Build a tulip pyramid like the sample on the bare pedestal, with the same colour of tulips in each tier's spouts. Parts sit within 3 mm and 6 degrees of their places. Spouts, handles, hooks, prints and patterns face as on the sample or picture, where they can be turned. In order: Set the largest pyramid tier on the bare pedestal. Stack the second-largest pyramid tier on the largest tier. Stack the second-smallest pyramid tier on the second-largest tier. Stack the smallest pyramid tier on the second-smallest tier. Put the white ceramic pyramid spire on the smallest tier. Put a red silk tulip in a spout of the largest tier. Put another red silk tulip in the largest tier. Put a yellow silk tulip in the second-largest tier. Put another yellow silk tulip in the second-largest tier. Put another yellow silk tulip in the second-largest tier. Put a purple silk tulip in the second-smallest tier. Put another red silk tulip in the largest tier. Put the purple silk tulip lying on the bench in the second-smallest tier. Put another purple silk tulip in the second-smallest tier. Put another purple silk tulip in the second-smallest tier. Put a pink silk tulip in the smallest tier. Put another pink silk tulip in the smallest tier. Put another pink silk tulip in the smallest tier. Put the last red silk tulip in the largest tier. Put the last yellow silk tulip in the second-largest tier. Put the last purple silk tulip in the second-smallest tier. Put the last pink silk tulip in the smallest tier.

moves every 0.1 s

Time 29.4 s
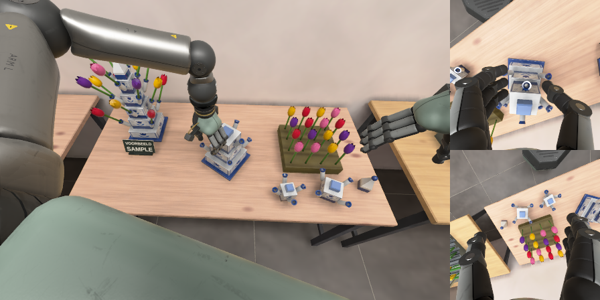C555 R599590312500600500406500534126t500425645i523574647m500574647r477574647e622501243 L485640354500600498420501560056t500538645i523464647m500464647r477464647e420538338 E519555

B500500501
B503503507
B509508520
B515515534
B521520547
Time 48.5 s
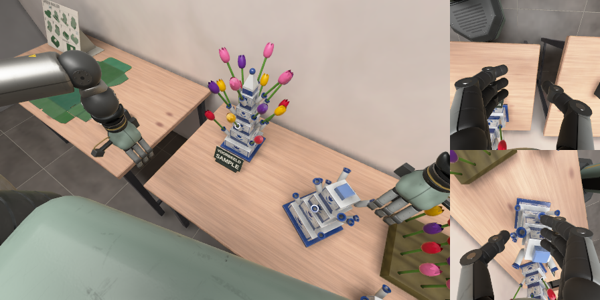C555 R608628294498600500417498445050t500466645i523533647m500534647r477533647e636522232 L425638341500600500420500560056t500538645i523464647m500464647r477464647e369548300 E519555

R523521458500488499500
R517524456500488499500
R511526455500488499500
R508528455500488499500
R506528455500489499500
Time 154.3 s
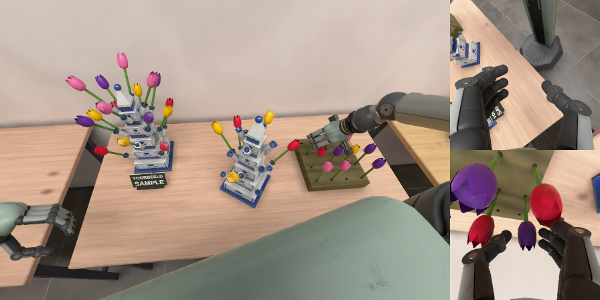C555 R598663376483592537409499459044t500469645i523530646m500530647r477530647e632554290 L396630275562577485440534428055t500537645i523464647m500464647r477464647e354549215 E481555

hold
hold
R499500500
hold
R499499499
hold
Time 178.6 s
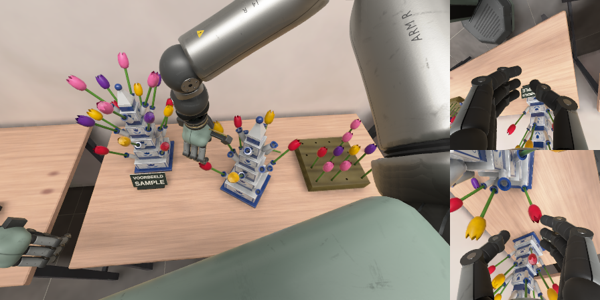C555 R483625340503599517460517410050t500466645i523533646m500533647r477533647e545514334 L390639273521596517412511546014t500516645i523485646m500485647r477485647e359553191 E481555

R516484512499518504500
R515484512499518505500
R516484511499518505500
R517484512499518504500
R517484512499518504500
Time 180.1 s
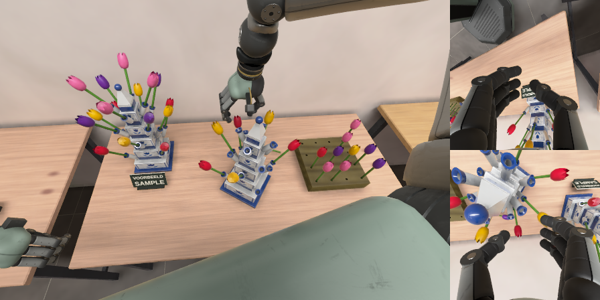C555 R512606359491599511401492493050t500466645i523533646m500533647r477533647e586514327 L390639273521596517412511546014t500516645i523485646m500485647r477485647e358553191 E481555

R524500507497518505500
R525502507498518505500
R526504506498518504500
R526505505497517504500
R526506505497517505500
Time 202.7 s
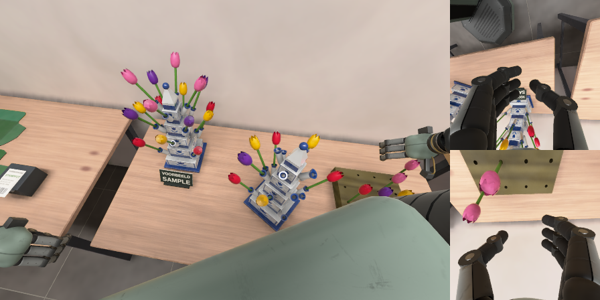C555 R649645345504592540401500511056t500462645i523535646m500536647r477536646e638563243 L389640273521596517412512546014t500516645i523485646m500485647r477485647e358553191 E481555

B482510449
B479511443
B479511442
B482509450
B488507464
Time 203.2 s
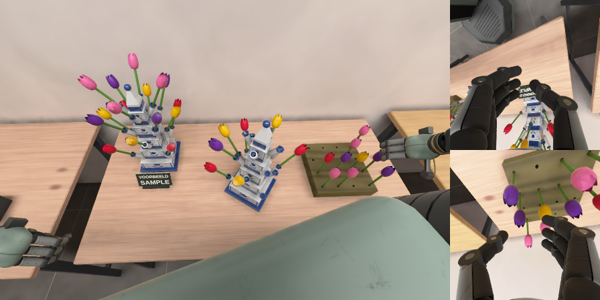C555 R649645345504591541401499511056t500462645i523535646m500536647r477536646e638563245 L389639274521596517412511546014t500516645i523485646m500485647r477485647e357553194 E481555

B494503482
hold
hold
hold
hold
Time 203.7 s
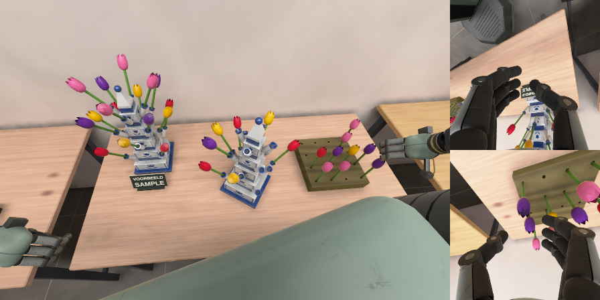C555 R649645345504591540401500511056t500462645i523535646m500536647r477536646e638563243 L389640274521596517412511546014t500516645i523485646m500485647r477485647e358553192 E481555

hold
hold
hold
hold
R500506500t500501500i500499500m500499500r500499500
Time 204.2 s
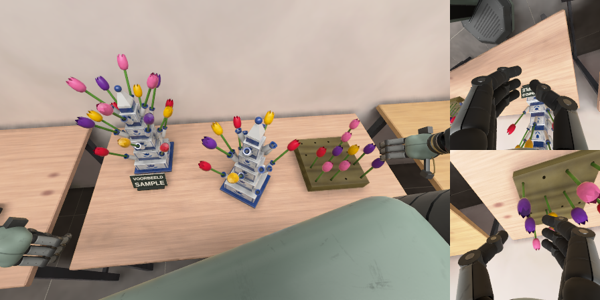C555 R649645345504591540401500511056t500462645i523535646m500536647r477536646e638563244 L389639274521596517412511546014t500516645i523485646m500485647r477485647e358553192 E481555

R500513501t500504500i500496500m500495500r500496500
R501522502t500505500i500495500r500495500
R501528502t500505500m500495500
R500530501i500499500m500499500r500499500e499509507
R499528500t500501500i500499500m500499500r500499500
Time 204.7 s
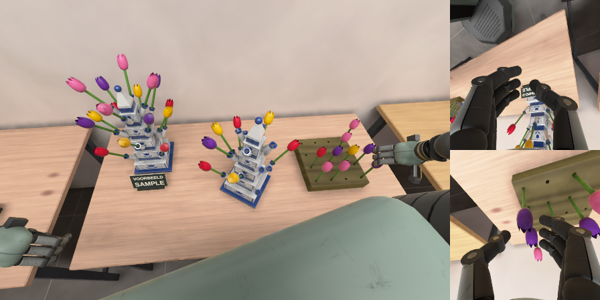C555 R650657346504592540401500511046t500467645i523531647m500531647r477531646e638565248 L389640274521596517412511546014t500516645i523485646m500485647r477485647e358553192 E481555

R500522499t500502500i500499500m500498500r500499500
R500515498t500505499i500497499m500497499r500497499
R499508498t500501500i500499500m500499500r500499500
hold
R500499499m500501500
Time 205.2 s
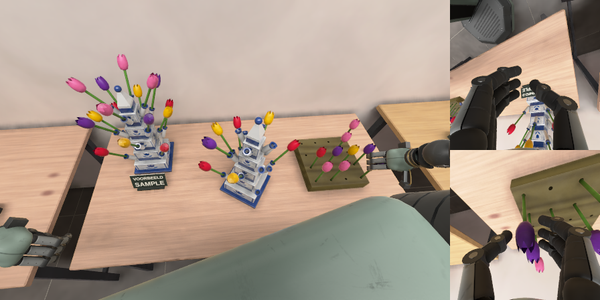C555 R650665346504591540401500511043t500469645i523530646m500530647r477530646e638567250 L389640274521596517412511546014t500516645i523485646m500485647r477485647e358553192 E481555

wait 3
R500498498t500503500i500497500m500497500r500497500
R499497497t500507500i500493500m500493500r500493500
Rt500510500i500490500m500490500r500490500
Rt500511500i500489500m500489500r500489500
Rt500501500i500499500m500499500r500499500
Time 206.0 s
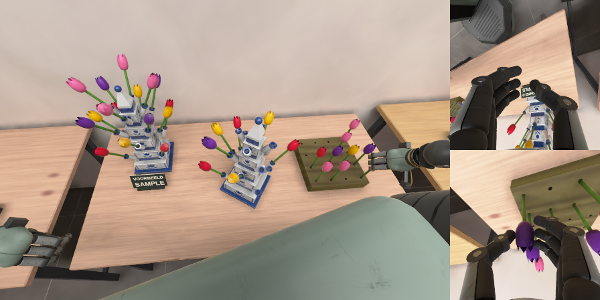C555 R650665346504591540401500511029t500476645i523521647m500523647r477521647e638566249 L389640274521596517412511546014t500516645i523485646m500485647r477485647e358553192 E481555

R500497499t500502499i500501500m500499499r500501500
R500490499t500503498i500502499m500498498
R500481499t500506498i500498499m500494498r500498499
R500472499m500494499
R500463499i500498500e500495491
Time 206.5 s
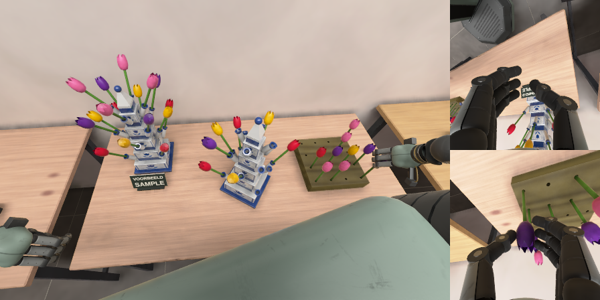C555 R649657346504591540401500511028t500478644i523520646m500523646r477520646e638564247 L389640274521596517412511546014t500516645i523485646m500485647r477485647e357553192 E481555

R500455499e500495491
R499450499e500493492
R499448499e501491497
R497446501e501492499
R491448504500499500500e502486503
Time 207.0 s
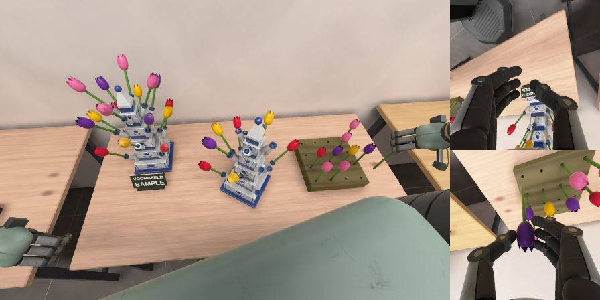C555 R649631346504591541401500511028t500478644i523519646m500523647r477520646e638561244 L389640274521596517412511546014t500516645i523485646m500485647r477485647e358553192 E481555

R483451509501498500500e503473506
R472460514502497499500e503476511
R462470518503497499500e502492516
R457480520504496500500e501502518
R454489522504495500500e501500521
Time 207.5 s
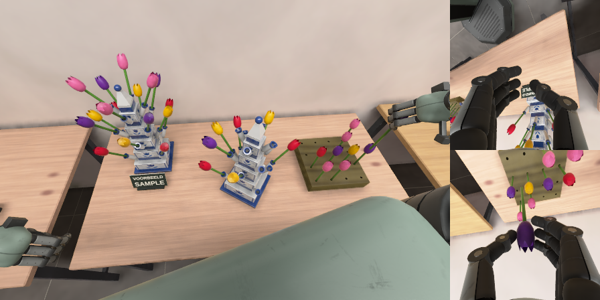C555 R633611355503589545400500506028t500478644i523519646m500523647r477519646e640553250 L390639274521596517412511546014t500516645i523485646m500485647r477485647e358553192 E481555

R453493523504495500500e500499526
R453495523503495500500
R454494524502495500500
R453494524501494500500
R455492525501493501500
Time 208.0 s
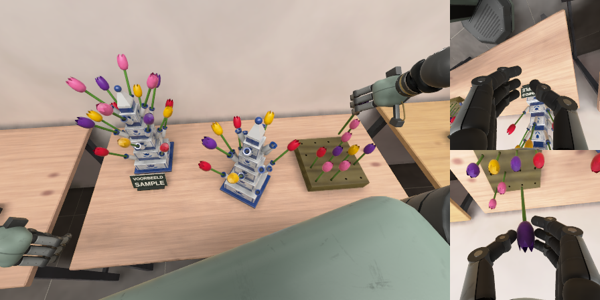C555 R610608367499587549400501497027t500478644i523519646m500523647r477519646e639551268 L389639274521596517412511546014t500516645i523485646m500485647r477485647e358553192 E481555

R456490525500493501500
R456489526499493501500
R456488527497492502500
R457487528496491502500
R457486528496491502500
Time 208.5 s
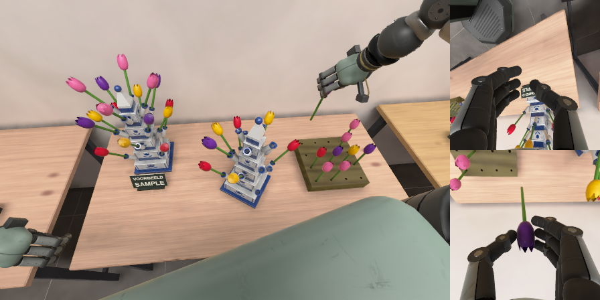C555 R583602384489589545402498481027t500478644i523519646m500523647r477519646e631548292 L390639274521596517412511546014t500516645i523485646m500485647r477485647e358553192 E481555

R457486526494491501500
R455485524493491501500e465482548
R452486520492491501500e462475544
R451485516491491500500e457470541
R449486510489491499500e451466538
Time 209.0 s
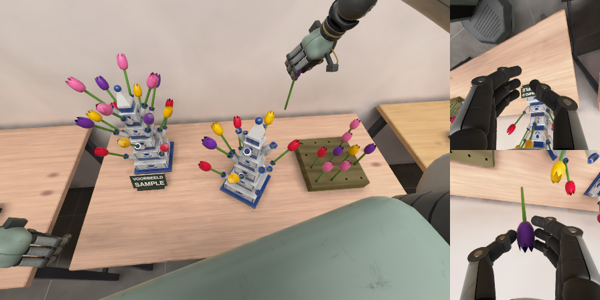C555 R558595396481594529407492465027t500478644i523519646m500523647r477519646e613537317 L390639273521596517412511546014t500516645i523485646m500485647r477485647e358553191 E481555

R448486506489491498500e445462534
R448487501488491498500e439463530
R448488497487492497500e433464524
R449491493486492497500e426468519
R449495490486492497500e420474515
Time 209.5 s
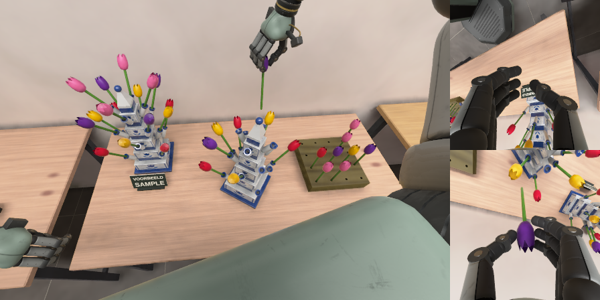C555 R529589397483599502413486453027t500478644i523519646m500523647r477519646e579518331 L390639273521596517412511546014t500516645i523485646m500485647r477485647e358553191 E481555

R455504485488493497500e431484509
R464511482490494497500e446490503
R481516483493496498500e472497501
R495516487e495501501
R502510492e503502501
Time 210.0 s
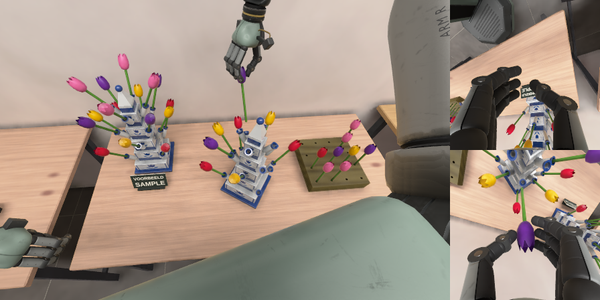C555 R514595389489598485416483448027t500478644i523519646m500523647r477519646e560513333 L390640273521596517412512546014t500516645i523485646m500485647r477485647e359553191 E481555

R503503496t500503500m500493498
hold
hold
R500505496499500501500
R501511494
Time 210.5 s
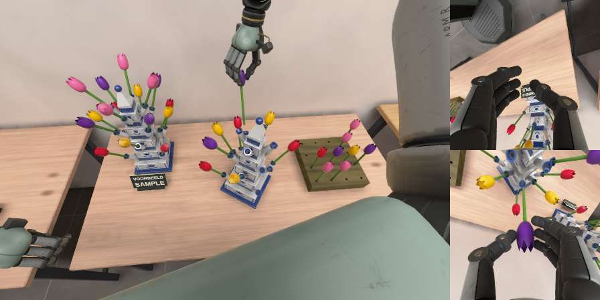C555 R514597388488598485416482448027t500477645i523519646m500522646r477519646e561513333 L390640273521596517412512546014t500516645i523485646m500485647r477485647e359553191 E481555

R503512493500501501500
R504509494
R503507494
R502506495
R502506495
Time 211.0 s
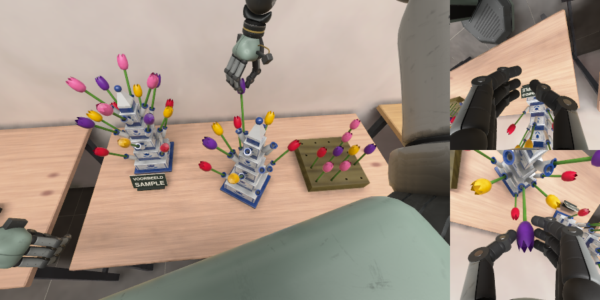C555 R514602386487598485416481449027t500477645i523519646m500522646r477519646e565516334 L390639273521596517412511546014t500516645i523485646m500485647r477485647e358553191 E481555

R502506495
hold
hold
hold
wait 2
R502500499
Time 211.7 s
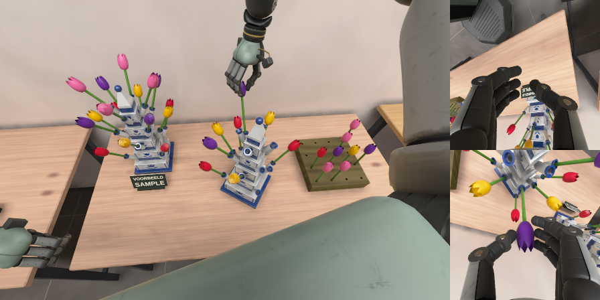C555 R514604385487598485416481449027t500478645i523519646m500522646r477519646e567517334 L390639273521596517412511546014t500516645i523485646m500485647r477485647e359553191 E481555

R503500499
hold
hold
hold
R502504495
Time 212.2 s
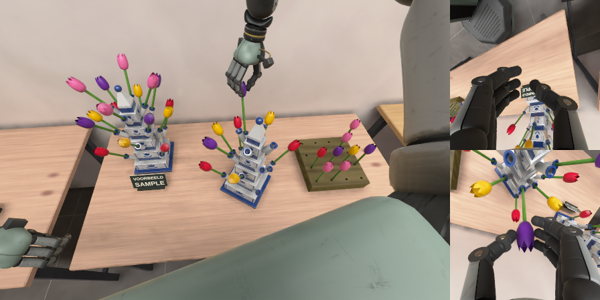C555 R515604384487598485416481449027t500478645i523519646m500522646r477519646e567517334 L390639273521596517412511546014t500516645i523485646m500485647r477485647e359553191 E481555

R502510492
R503512490
R503512491
R503511492
R502508494
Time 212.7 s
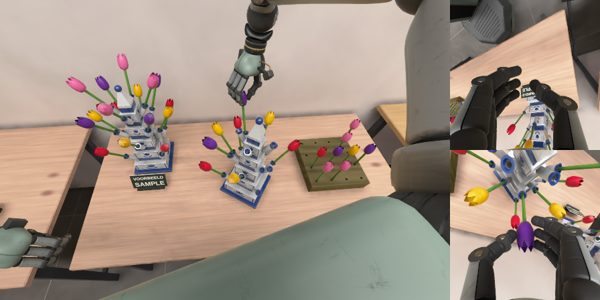C555 R516611380487598485416481449027t500478645i523519646m500522646r477519646e572520334 L390639273521596517412511546014t500516645i523485646m500485647r477485647e358553191 E481555

hold
R501500498
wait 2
Rm500496499r500499500
Rt500501500m500499500
Rt500499500m500501500r500501500
Ri500501500
R501500499501500500500t500499500i500502500r500502500
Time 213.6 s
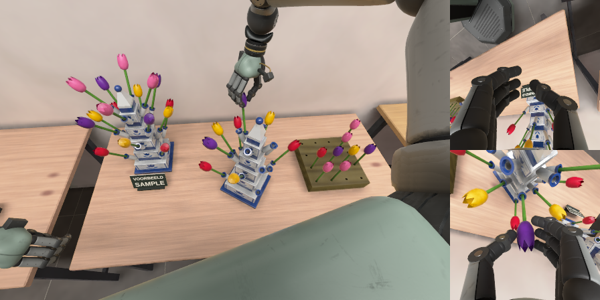C555 R516611380487598485416481449029t500477645i523519646m500524647r477519646e573520334 L390639273521596517412511546014t500516645i523485646m500485647r477485647e359553191 E481555

Rt500498500m500501500r500502500
R502499499t500496500i500504500m500503500r500504500
Rt500492500i500508501m500507500r500508501
Ri500508501
Rm500503500r500506501
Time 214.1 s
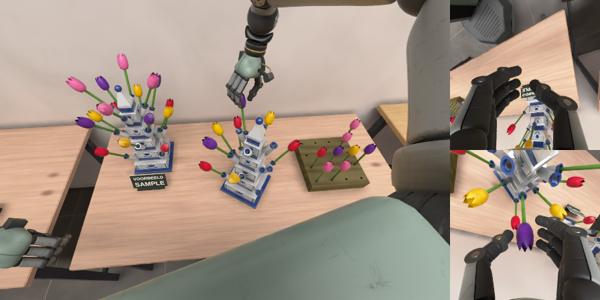C555 R516611380487598486416482449042t500470645i523526647m500530647r477527646e573520334 L390639273521596517412511546014t500516645i523485646m500485647r477485647e358553191 E481555

Ri500503500r500503500
Ri500502500
hold
hold
R500492503
R499484508
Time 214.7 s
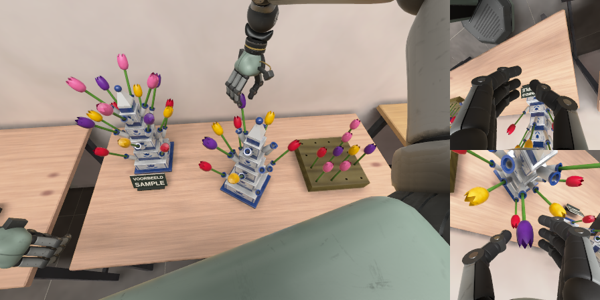C555 R515609381487598486416481449045t500468645i523530647m500530647r477530646e572520334 L390639273521596517412511546014t500516645i523485646m500485647r477485647e358553191 E481555

R502477512
R509476512502500501500
R526489504504500501500e520492492
R544506494506500501500e543499488
R551517488507500502500
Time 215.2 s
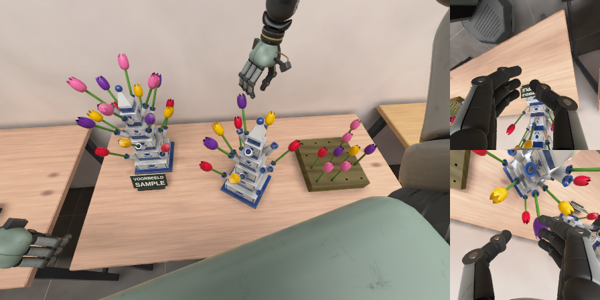C555 R529605383486599492416484448045t500468645i523530647m500530647r477530646e581516330 L390640273521596517412512546014t500516645i523485646m500485647r477485647e359553191 E481555

R550521487507500502500
R547521487506499502500e551524482
R546521487507499501500
R547522487507500501500e547529475
R546521486506500501500e543529472
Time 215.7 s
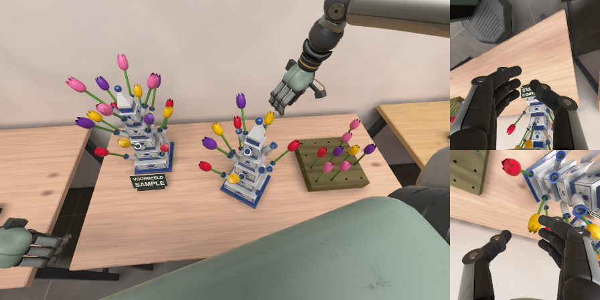C555 R554617377483598505417488445045t500468645i523530647m500530647r477530646e609528318 L390640273521596517412512546014t500516645i523485646m500485647r477485647e358553191 E481555

R548521485506500501500
R547521486507500501500
R546521487507500501500
R547522487507500502500
R546521487506500501500
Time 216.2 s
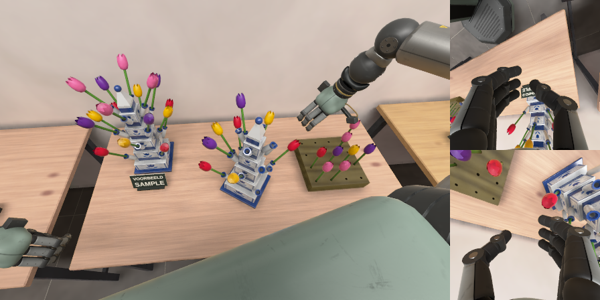C555 R579629370480597517418492444045t500468645i523530647m500530647r477530646e629545297 L390639273521596517412511546014t500516645i523485646m500485647r477485647e358553191 E481555

R547521486506500501500
R547521486507500501500e518527457
R547522487507501501500e514520457
R546523487507501501500e510518460
R544525487506500501500e507516464
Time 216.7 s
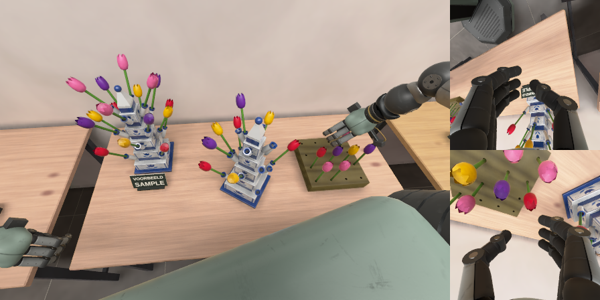C555 R604642363478593528418497444045t500468645i523530647m500530647r477530646e637559275 L389639274521596517412511546014t500516645i523485646m500485647r477485647e358553192 E481555

R539529488506500501500e504513472
R532533490505500501500e502506482
R519534495e501494499
R507534497e500488512
R500528499e498489514
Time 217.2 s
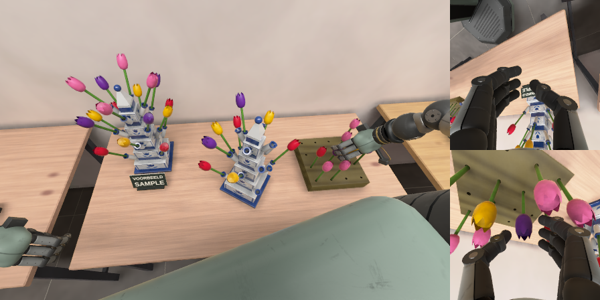C555 R616660360477592532418499443045t500468645i523530647m500530647r477530646e638559269 L389639274521596517412511546014t500516645i523485646m500485647r477485647e358553192 E481555

R499520499e498491513
R500509499e499494508
R500503497
R499498499501500500500
hold
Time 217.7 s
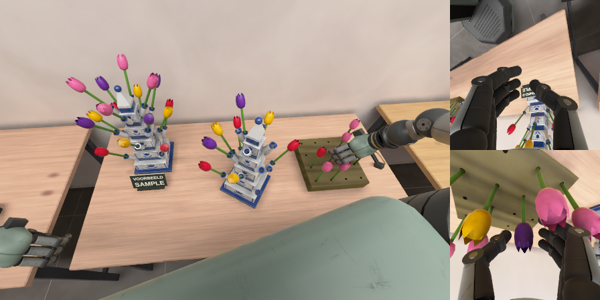C555 R615664360477591533418500443045t500468645i523530647m500530647r477530646e638557273 L389639274521596517412511546014t500516645i523485646m500485647r477485647e358553192 E481555

Rt500503500i500498500m500498500r500499500
R501499501t500506500i500494500m500494500r500495500
R501499502t500509500i500491500m500491500r500492500
R501499501t500511500i500489500m500489500r500489500
Rt500506500i500497500m500496500r500493501
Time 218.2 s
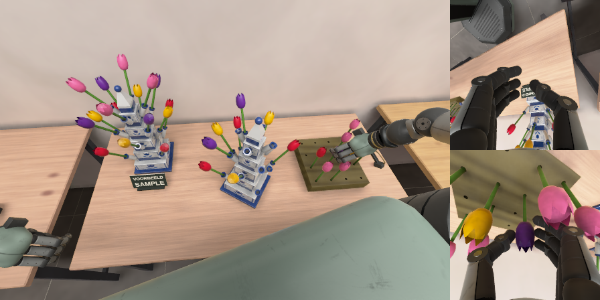C555 R616664361477591533418500443030t500475645i523522647m500523647r477522647e638557273 L389640274521596517412511546014t500516645i523485646m500485647r477485647e358553192 E481555

Rt500504499m500498499r500500499
R500498499t500504498i500501499m500497498r500502499
R500490499t500507498i500496499m500493498r500499499e501496498
R500480499
R500470498m500492499
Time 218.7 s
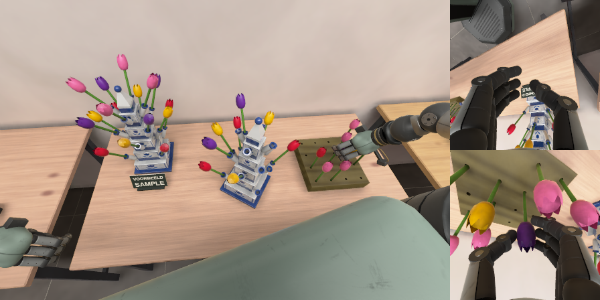C555 R616659360477591533418500443027t500479645i523518646m500523647r477519646e638556271 L389640274521596517412511546014t500516645i523485646m500485647r477485647e358553192 E481555

R500462499
R500454499m500492498r500499500
R500449499
R499446499e501502491
R496446499499500501500
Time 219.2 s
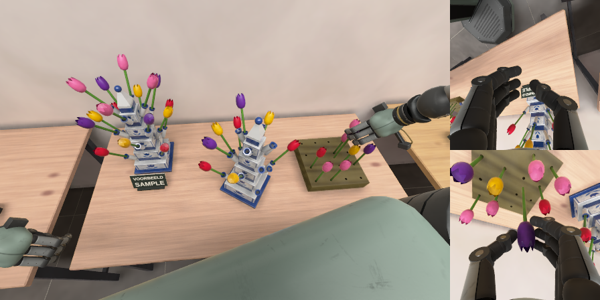C555 R616632361476591533418500443026t500479645i523517646m500523647r477518646e639555264 L389640274521596517412511546014t500516645i523485646m500485647r477485647e358553192 E481555

R491445499499500503500
R485449498498500505500e500489504
R473456498497500508500e500485508
R461465497496500511500e499484508
R455470497496500514500e500486507
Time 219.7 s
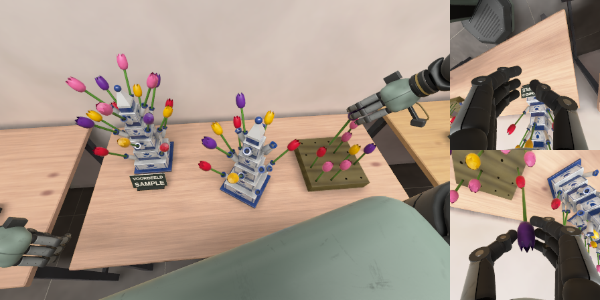C555 R601608360464588529418485444026t500479645i523517646m500523647r477518646e639549265 L389639274521596517412511546014t500516645i523485646m500485647r477485647e358553192 E481555

R454473496496499515500
R454473496497499515500
R453475495496500515500
R455478495496500514500
R458483495497500512500
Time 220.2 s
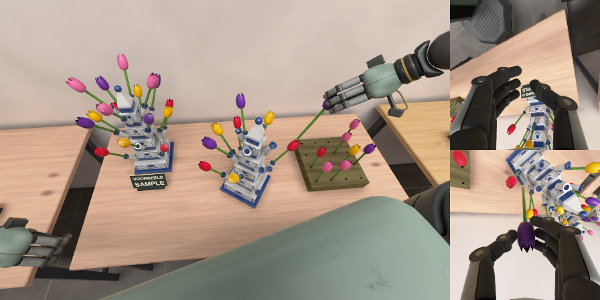C555 R576596358442578524426461446026t500479645i523517646m500523647r477518646e639549269 L389640274521596517412511546014t500516645i523485646m500485647r477485647e358553192 E481555

R467493496498500509500
R478501496499500506500
R489503497
R498501498500500501500
R501500499
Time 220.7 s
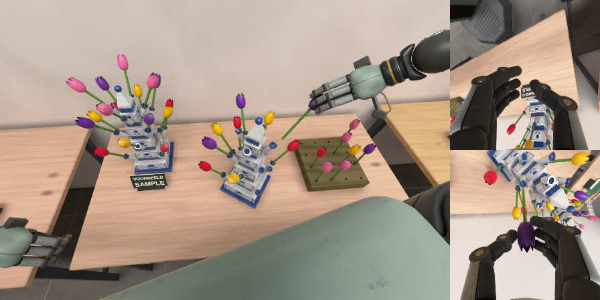C555 R567596357436574522429454447026t500479645i523517646m500523647r477518646e639549269 L389640274521596517412511546014t500516645i523485646m500485647r477485647e358553192 E481555

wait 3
R500499499
R499499499
hold
R500499499
hold
hold
